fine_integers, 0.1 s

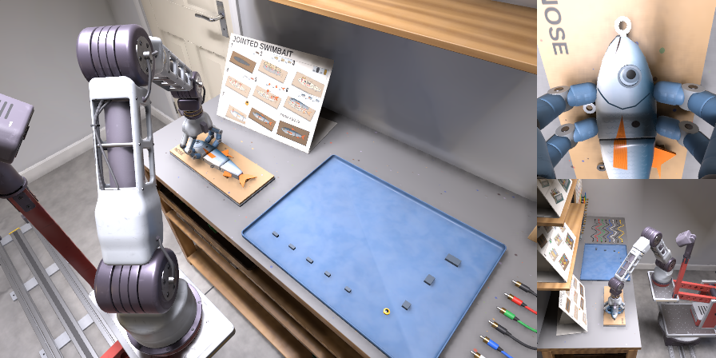R 726 379 28, 0 2 -100, 100 -1 0, 45, tips 18 -31 134, 18 30 132, -18 34 133, -18 -34 133. Base. Camera 290 -466 806, 44 54 -72, 70 -71 -9
72612,37910,2803,-22225,-21942,-203,4468,1798,-3084,13352,1842,2984,13162,-1842,3377,13298,-1842,-3378,13254,0,0,0

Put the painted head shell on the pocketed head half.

72611,37910,2709,-22223,-21940,-196,4271,1798,-3089,13399,1842,2988,13164,-1842,3329,13347,-1842,-3332,13304,1,5,-1
